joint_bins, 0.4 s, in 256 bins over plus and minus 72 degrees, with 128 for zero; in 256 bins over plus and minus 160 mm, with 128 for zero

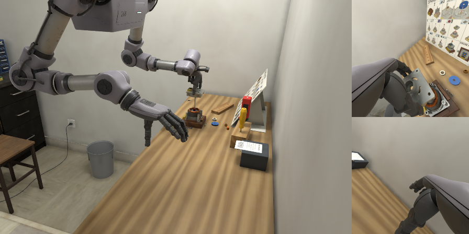R joints -40 8 138 0 -40 0, 323 -291 287, 35 -8 -93, 93 13 34, 96, tips 15 -12 123, 26 105 124, 5 106 125, -16 106 122, -40 102 103. L joints -26 15 118 -24 -96 94, 241 434 203, -4 0 -100, 0 -100 0, 82, tips 15 1 124, 25 -96 125, 5 -97 125, -12 -43 55, -28 -40 51. Torso joints 698. Base. Camera 544 -918 658, -27 87 -41, 95 31 3

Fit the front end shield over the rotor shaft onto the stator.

128 128 128 128 128 128 255 128 128 128 128 128 128 128 128 128 128 128 128 128 128 128 128 126 122 126 134 130 180 128 128 128 128 128 128 128 128 128 128 128 128 128 128 128 128 128 128 128
